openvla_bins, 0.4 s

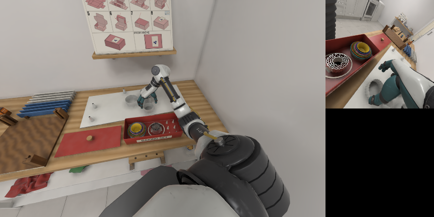R -91 -30 705, -2 67 74, -91 30 -29, 84, tips 15 -3 124, 24 96 126, 7 97 126, -10 41 66, -22 39 59. Base. Camera 608, 2 -66 -75

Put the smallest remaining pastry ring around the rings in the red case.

121 125 150 127 133 134 223 128 128 128 128 128 128 128 128 128 128 128 128 128 128 128 128 128 128
